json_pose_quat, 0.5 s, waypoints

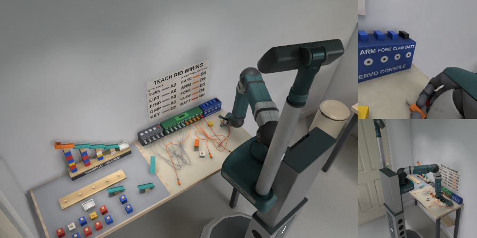R 535 -271 -2, 43 19 -88, 42 -91 1, 2, tips 18 35 104, 19 60 104, 6 44 70. Base. Camera -348 838 1449, 53 -45 -71, -63 -77 1
{"arm": {"position": [0.535, -0.271, -0.002], "rotation": [0.049, -0.947, -0.212, -0.236], "gripper": 0.002, "thumb": [0.018, 0.035, 0.104], "index": [0.019, 0.060, 0.104], "middle": [0.006, 0.044, 0.070]}, "base": [0.000, 0.000, 0.000]}

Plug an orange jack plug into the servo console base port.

{"arm": {"position": [0.531, -0.270, -0.006], "rotation": [0.052, -0.947, -0.207, -0.239], "gripper": 0.000, "thumb": [0.019, 0.049, 0.098], "index": [0.020, 0.049, 0.101], "middle": [0.006, 0.044, 0.064]}}
